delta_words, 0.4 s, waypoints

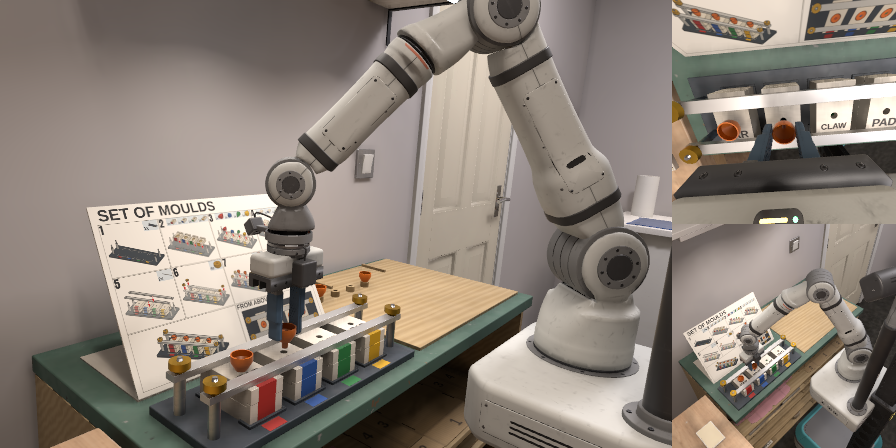R -59 301 720, 1 100 0, 64 0 77, 31. Base. Camera 1286, 1 18 98, 100 -6 0

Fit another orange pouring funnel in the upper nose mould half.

R left 1 down 2 tipaway 0 close 3 B500500500
